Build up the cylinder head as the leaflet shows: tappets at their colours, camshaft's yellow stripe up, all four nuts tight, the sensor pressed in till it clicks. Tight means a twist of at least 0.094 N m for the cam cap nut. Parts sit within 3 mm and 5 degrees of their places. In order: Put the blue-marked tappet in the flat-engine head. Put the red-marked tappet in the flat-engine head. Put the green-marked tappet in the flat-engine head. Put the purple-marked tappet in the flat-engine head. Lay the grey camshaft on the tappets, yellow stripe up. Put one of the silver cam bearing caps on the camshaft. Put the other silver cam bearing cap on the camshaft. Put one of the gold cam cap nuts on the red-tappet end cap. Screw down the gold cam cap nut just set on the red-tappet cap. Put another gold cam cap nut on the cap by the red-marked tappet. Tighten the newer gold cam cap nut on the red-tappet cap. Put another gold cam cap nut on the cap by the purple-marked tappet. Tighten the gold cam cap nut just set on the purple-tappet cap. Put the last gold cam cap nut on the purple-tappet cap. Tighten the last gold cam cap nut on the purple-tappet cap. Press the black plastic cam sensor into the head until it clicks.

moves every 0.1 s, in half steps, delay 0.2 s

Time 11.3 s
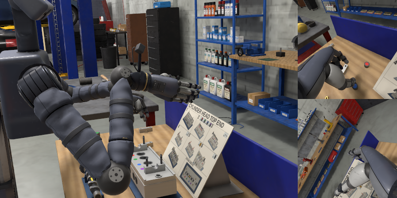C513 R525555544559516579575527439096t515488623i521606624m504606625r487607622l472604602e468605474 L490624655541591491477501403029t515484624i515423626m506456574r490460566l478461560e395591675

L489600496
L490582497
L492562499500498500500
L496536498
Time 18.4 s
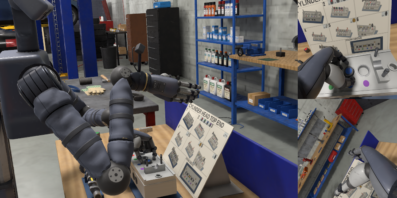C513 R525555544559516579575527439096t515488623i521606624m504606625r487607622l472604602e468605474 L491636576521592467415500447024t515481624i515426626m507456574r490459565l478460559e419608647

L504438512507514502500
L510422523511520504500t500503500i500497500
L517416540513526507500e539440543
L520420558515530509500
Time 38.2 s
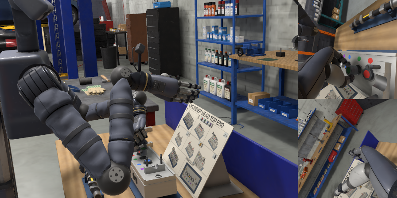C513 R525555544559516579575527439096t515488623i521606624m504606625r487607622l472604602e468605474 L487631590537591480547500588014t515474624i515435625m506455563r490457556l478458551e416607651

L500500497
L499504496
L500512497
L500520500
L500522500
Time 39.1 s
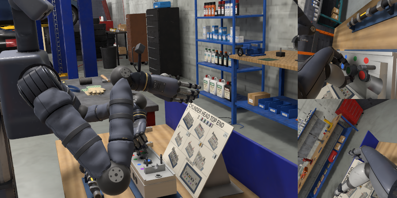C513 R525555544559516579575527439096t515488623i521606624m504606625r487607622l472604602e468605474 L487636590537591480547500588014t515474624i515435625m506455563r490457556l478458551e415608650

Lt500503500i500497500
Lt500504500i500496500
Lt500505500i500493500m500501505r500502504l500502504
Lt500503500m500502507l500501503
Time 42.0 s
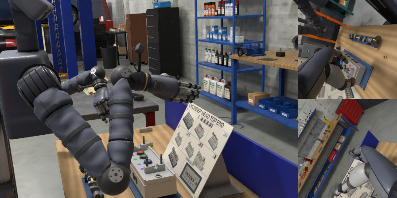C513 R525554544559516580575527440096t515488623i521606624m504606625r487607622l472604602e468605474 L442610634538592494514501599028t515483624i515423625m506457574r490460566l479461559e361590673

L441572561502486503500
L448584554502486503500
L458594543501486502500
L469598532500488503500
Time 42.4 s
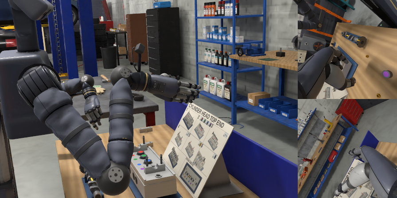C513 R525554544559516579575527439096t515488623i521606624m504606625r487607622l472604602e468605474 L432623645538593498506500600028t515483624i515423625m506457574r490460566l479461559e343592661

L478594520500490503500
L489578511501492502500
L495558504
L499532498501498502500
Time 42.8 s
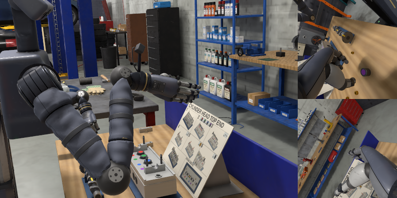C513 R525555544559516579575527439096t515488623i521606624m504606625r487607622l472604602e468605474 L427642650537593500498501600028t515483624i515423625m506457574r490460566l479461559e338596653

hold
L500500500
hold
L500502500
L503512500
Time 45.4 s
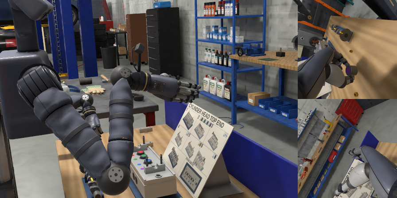C513 R525554544559516579575527439096t515488623i521606624m504606625r487607622l472604602e468605474 L433638646536593498506500600013t515475624i515435625m507456568r491460560l479461554e345596659

L555440431499518498500m500500497e586514532
L559448426497520500500m500499498r499499499l500499499e598518525
L561458422498520501500e610524513
L561464419500522500500e620530497
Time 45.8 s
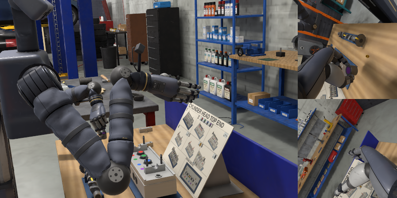C513 R525555544559516579575527439096t515488623i521606624m504606625r487607622l472604602e468605474 L445623630535593493521500598013t515474624i516435626m507456564r490459557l479460552e363599666

L563472418499522498500m500499499r500499499l500499499
L564476417499522498500
L566482415499524498500
L566488415499524498500
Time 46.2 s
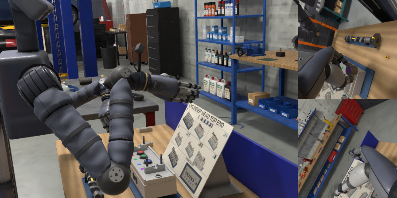C513 R525555544559516579575527439096t515488623i521606624m504606625r487607622l472604602e469605474 L457617615534593488534500594014t515474624i516435626m507455563r490458556l478459551e389605664

L564494414497522500500
L564498414500520500500e602490461
L566504415500520500500
L565510418499518498500
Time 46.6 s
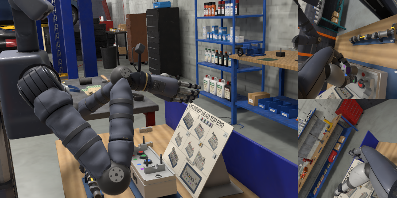C513 R525555544559516579575527439096t515488623i521606624m504606625r487607622l472604602e469605474 L471615596531593482550500587014t515474624i516435626m507455563r490458556l478458551e413605655

L563518418499516498500
L561526419499516498500
L556538426499514498500e558478454
L547548437499512498500e551466478
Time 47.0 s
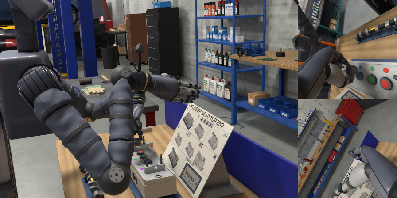C513 R525555544559516579575527439096t515488623i521606624m504606625r487607622l472604602e469605474 L487619576528593478562500578014t515474624i516435626m507455563r490458556l478458551e431603641

L532548462499510498500e531478488
L516544482499506498500e511496489
L505528493
hold
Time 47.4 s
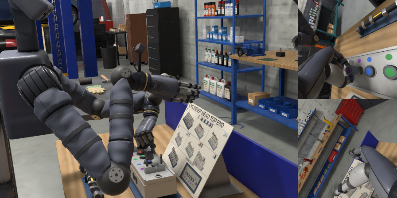C513 R525555544559516579575528439096t515488623i521606624m504606625r487607622l472604602e468605474 L494628567526593476568500573014t515474624i516435626m507455563r490458556l478458551e438599637

hold
hold
L500502500
L499504498t503482495r500499500
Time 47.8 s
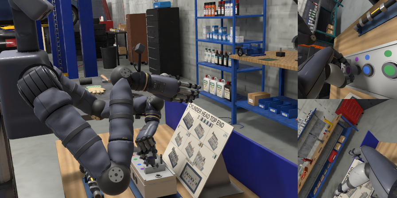C513 R525554544559516579575527439096t515488623i521606624m504606625r487607622l472604602e468605474 L494630566527593475568500573014t515474624i516435626m507455563r490458556l478458551e438599637

L498512497
L499520498
L500524500
L498522501500502500500t502487497i502513496
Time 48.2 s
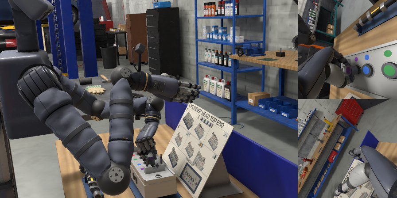C513 R525555544559516579575527439096t515488623i521606624m504606625r487607622l472604602e468605474 L494632566527593475568500573014t516474624i516435626m507455563r490457556l478458551e437600636

L498514501t501496499i501505499
Lt500501500i500499500
L500500500t500502500i500498500
Lt500503500i500497500
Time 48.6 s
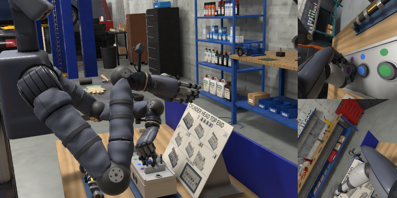C513 R525555544559516579575527439096t515488623i521606624m504606625r487607622l472604602e468605474 L494636566526593475569500573016t516475624i516434626m507455563r490457556l478458551e437601636

Lt500504500i500496500
Lt500506500i500493500m500501505r500502503l500501503
Lt500503500m500502507r500503504
Lt499501500m500502507r500502506l501502506
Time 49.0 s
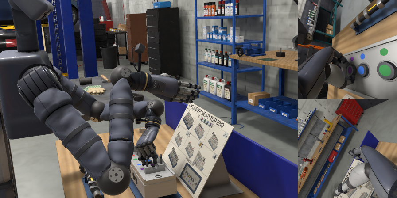C513 R525555544559516579575527439096t515488623i521606624m504606625r487607622l472604602e468605474 L494636566526593475569500573021t516479624i516430626m507455563r490457556l478458551e437601636

Lm499500506l500501503
Lm499500505r500500503
Lr500500502l500500502
Lm500500502r500500502
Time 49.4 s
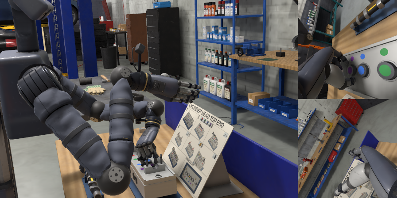C513 R525555544559516579575527439096t515488623i521606624m504606625r487607622l472604602e468605474 L494636566526593475569500573025t515481624i516425626m506457571r490460562l478460556e437601636

Lr500500502
Lr500500502l500500502
R501500502t500504501i500496501m500496500r500496500l500497502 L498498501
R507508502498492501500t500512501i500488501m500488500r500488500l500491505 L500480503500496500500
R515516506497484502500t500511501i500488501m500488500r500488500 L503460508500492500500
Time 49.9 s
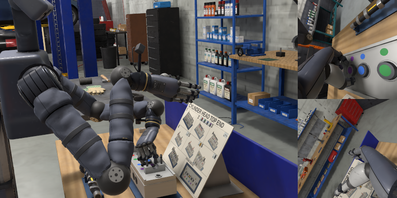C513 R525555544559516579575527439096t515489623i521605625m504606625r487606622l472604603e468605474 L494636566526593475569500573025t515481624i516425626m506457574r490460566l478460559e437601636

R523526507494478505500t500513500i500488500m500488500r500488500l501491504 L511446527498484501500
R527534509491472505500t500512500i500489500m500488500r500488500l501490503 L518442549498476501500
R524542514491466505500t500512500i500489500m500488500r500488500l501490502 L526448571497468500500
R516546520489462506500t500512500i500489500m500488500r500488500l500492501 L530456583497464500500
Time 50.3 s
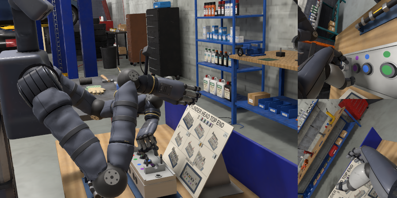C513 R530561546542522588584527453065t515507624i521586626m504588625r488588622l473590609e466604468 L497624573529593478558501582025t515481624i516425626m506457574r490460566l478460559e436598641

R507544522488462504500t500506500i500499500m500499500r500495500l500495500 L531466585496462501500
R497542522490462503500t501518498i500493499m500497499r500496500l500495500e496478462 L530472581496460501500
R489542521490462503500t500502500i500497500m500497500r500498500l500496500e497476464 L529478576498460501500
R483538521488464501500t501511498i500491499m500494499 L528480575498462501500
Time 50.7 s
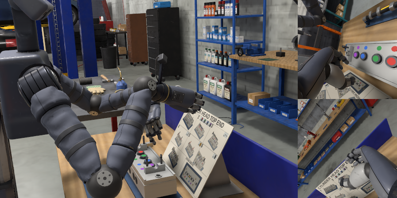C513 R530570551519529594592527473049t515517624i521580625m504582625r488580622l473582609e463601460 L503618590534593484535503594025t515481624i516425626m506457574r490460566l478460559e431596651

R478532520488464501500t499494500i500500501m500497500 L527482573497462500500
R473528521488462501500t500495500i500501500 L527484573499460498500
R472526519487462500500t499493501 L528484575499460498500
R472524517486462498500 L529486576498462497500
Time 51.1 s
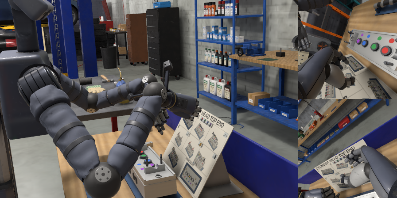C513 R524577555492537593596527497042t515520624i521576626m504577625r488578622l473580609e464596455 L509614606537593493507505600025t515481624i516425626m506457574r490460566l478460559e426595657

R472522517488462497500 L531486582498462497500
R472520517489462499500 L534486588497460500500
R471518518489462499500 L535486590497462500500
R471518518489462496500 L532488586499468498500
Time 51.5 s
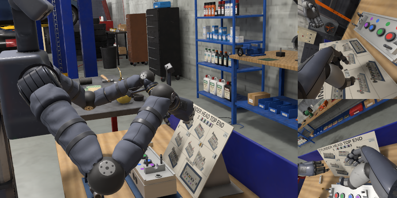C513 R517583559465546582593527525045t515516624i521577625m504577625r488578622l473580609e467593455 L516610626538592503474508596025t515481624i516425626m506457574r490460566l478460559e422593662

R471516515489464493500 L527490573500476497500
R471516515489464493500 L521492552500482497500
R470516513489462493500 L511496527
R470514513491462495500
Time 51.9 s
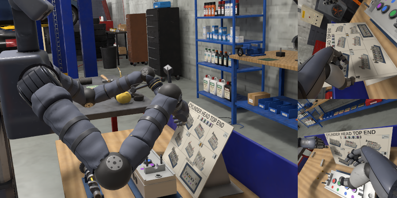C513 R510587562449553568586526544045t515516624i521577625m504577625r488578622l473580609e472592459 L521609639539592508460509591025t515481624i516425626m506457574r490460566l478460559e422590665

R471514515489462493500
R470514516491462492500
R471512515493464491500
R470512513493464491500
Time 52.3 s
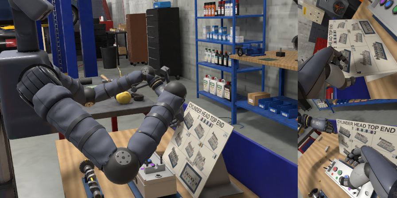C513 R503591564434561545569525568045t515516624i521577625m504577625r488578622l473580609e477591465 L522608641539592509459508591025t515481624i516425626m506457574r490460566l478460559e422590665

R470512513493462491500
R470512513494462489500
R470512513496464488500
R467512513497464490500
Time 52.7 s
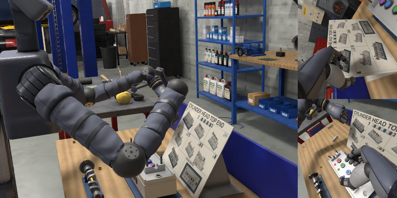C513 R496594566430568523550524583045t515516624i521577625m504577625r488578622l473580609e481590471 L522608641539592509459508591025t515481624i516425626m506457574r490460566l478460559e422590665

R467512513497462490500
R469512512497462490500
R469512512496462488500
R469512512499464488500
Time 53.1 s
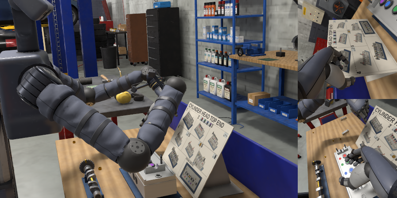C513 R490596568432573504530523593045t515516624i521577625m504577625r488578622l473580609e484590478 L522608641539592509459508591025t515481624i516425626m506457574r490460566l478460559e422590665

R469512512500464487500
R467512510501462489500
R467512510501462489500
R466512512501464489500
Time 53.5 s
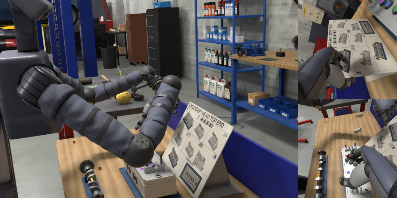C513 R483599570440579486505522597045t515516624i521577625m504577625r488578622l473580609e486590485 L522608641539592509459508591025t515481624i516425626m506457574r490460566l478460559e422590665

R465514510501464489500
R466514509503462488500
R466512509504462489500
R463512508505462491500
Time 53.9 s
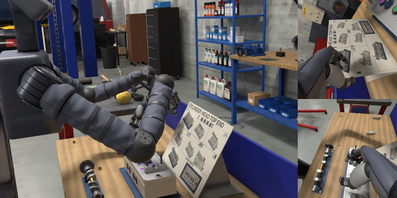C513 R477602571453584472480521596045t515516624i521577625m504577625r488578622l473580609e487590492 L522608641539592509459508591025t515481624i516425626m506457574r490460566l478460559e422590665

R463514508507464489500
R463516508507464489500e510486515
R464516506507462492500e511484514
R465516504507462492500
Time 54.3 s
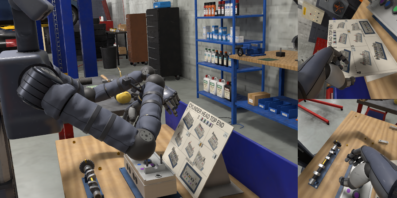C513 R469606573469588465456519588045t515516624i521577625m504577625r488578622l473580609e488589497 L522608641539592509459508591025t515481624i516425626m506457574r490460566l478460559e422590665

R464516506509464493500
R462516507509464493500
R461518505509462493500 L500498500500498500500
R461520505511462494500
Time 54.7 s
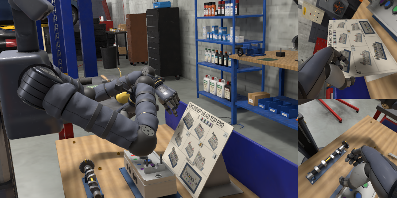C513 R462609574484592464434518573045t515516624i521577625m504577625r488578622l473580609e488589502 L522609641539592509459508591025t515481624i516425626m506457574r490460566l478460559e422590665

R462520504511464494500e504492515
R461522502511464494500e507486512
R463524501512464496500e501496514
R461524502512462499500
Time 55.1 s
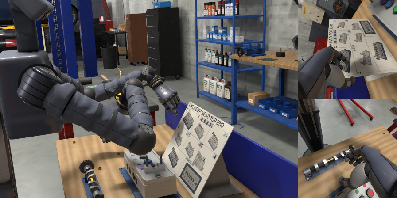C513 R455614575498595468417516554045t515516624i521577625m504577625r488578622l473580609e488588506 L522608641539592509458508590025t515481624i516425626m506457574r490460566l478460559e422590665

R461526502512462499500e494506518
R460528501512464499500e501494514
R462532500512464499500e501496512
R463534498513462500500
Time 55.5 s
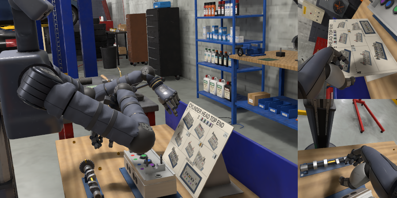C513 R446621576508597479405514527045t515516624i521577625m504577625r488578622l473580609e487589509 L522608641539592509458508590025t515481624i516425626m506457574r490460566l478460559e422590665

R465536497511462501500
R466538496511464501500
R468544495512464503500
R471546492512464503500
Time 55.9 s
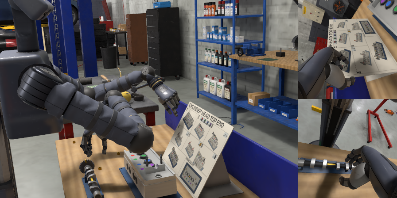C513 R439629576512599490401512501045t515516624i521577625m504577625r488578622l473580609e485592512 L522608641539592509458508590025t515481624i516425626m506457574r490460566l478460559e422590665

R478546492510464503500
R485544491508468504500
R491538492508474504500
R494528492505482503500
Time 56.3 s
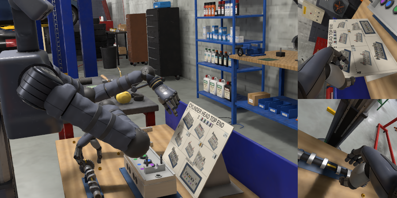C513 R434638574511599499403511479045t515516624i521577625m504577625r488578622l473580609e482595512 L522608641539592509458508590025t515481624i516425626m506457574r490460566l478460559e422590665

R498514494504490502500
hold
R500500500500500500500
hold
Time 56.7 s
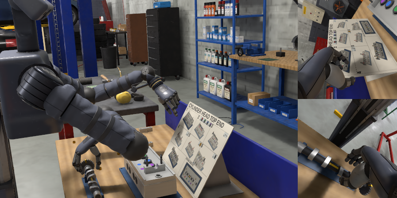C513 R434642573510599503405510471045t515516624i521577625m504577625r488578622l473580609e482596511 L522608641539592509458508590025t515481624i516425626m506457574r490460566l478460559e422590665

R500502500
R500512500
R500524500498500501500
R500536500500498503500
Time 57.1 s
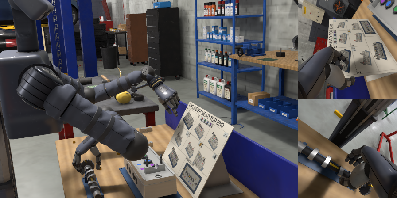C513 R434643574510599503405510471045t515516624i521577625m504577625r488578622l473580609e481597511 L522608641539592509458508590025t515481624i516425626m506457574r490460566l478460559e422590665

R500540500
R500536500
R500526500t500505500i500496500m500497500r500496500l500496500
R501516502500500500500i500495500m500496500r500495500l500495500
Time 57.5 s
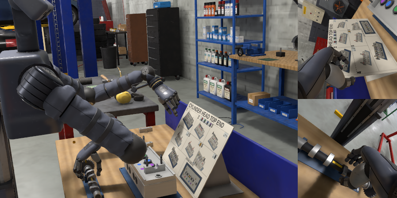C513 R434650574508600503405509470045t515516624i521577625m504577625r488578622l473580609e479599510 L522608641539592509458508590025t515481624i516425626m506457574r490460566l478460559e422590665

R500508500t500505500i500495500m500496500r500495500l500495500
Rt500504500i500495500m500496500r500495500l500495500
Rt500504500i500495500m500496500r500495500l500495500
R500500500t500504500i500495500m500496500r500495500l500495500
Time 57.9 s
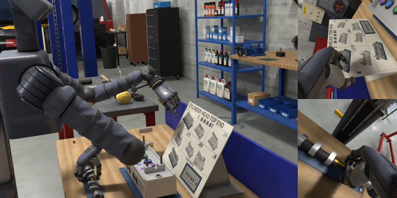C513 R434653574508600503405509470035t515522624i521571625m504573625r488572622l473574609e479600510 L522608641539592509458508590025t515481624i516425626m506457574r490460566l478460559e422590665

Rt500499500i500495500m500496500r500495500l500495500
Ri500495500m500496500r500495500l500495500
Ri501500500m500496501r500495500l500495500
Ri500501500m500496501r500495500l500495500
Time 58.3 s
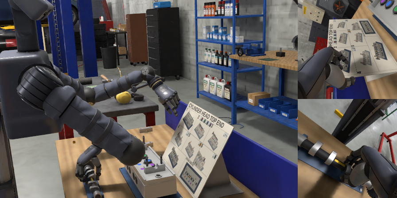C513 R434653574508600503405509470029t515522624i521566626m504567625r488565622l472567609e479600510 L522608641539592509458508590025t515481624i516425626m506457574r490460566l478460559e422590665

Rm500495500r500494500l500495500
Rm500494500r500494500l500495500
Rt500505499i500497499m500498499r500498500l500499500
Rt501515497i500492498m500497498r500498499l500499500
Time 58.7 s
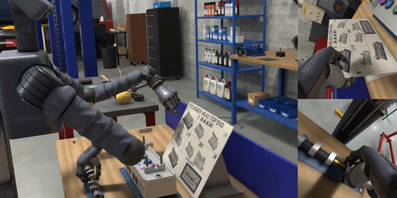C513 R433653574508600503405509470028t515521624i521567626m504562626r487560622l472562609e479600510 L522608641539592509458508590025t515481624i516425626m506457574r490460566l478460559e422590665

Rt502525493i499488496m500495497r500499499
Rt502526492i499487496m500493497r500497498l501497499
R502496499i499487496r501495498
R500482500i500486496
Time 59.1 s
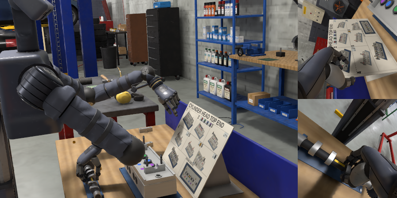C513 R434653574508600503405509470023t515525624i521565625m504561625r487561622l472563609e479600510 L522608641539592509458508590025t515481624i516425626m506457574r490460566l478460559e422590665

R500464500
R501446502l500498500
R504428502
R521418507500500503500
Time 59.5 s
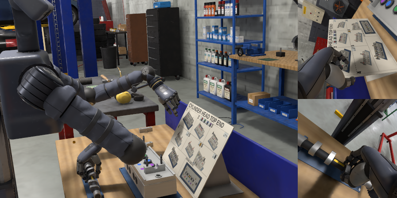C513 R434648574508600503405509470023t516525624i521566626m504561625r488560622l473561609e480598511 L522608641539592509458508590025t515481624i516425626m506457574r490460566l478460559e422590665

R544414514
R566418519498500504500
R580424524498502504500e531450514
R587432526498502504500t499524493i499484495l500498500e540432515
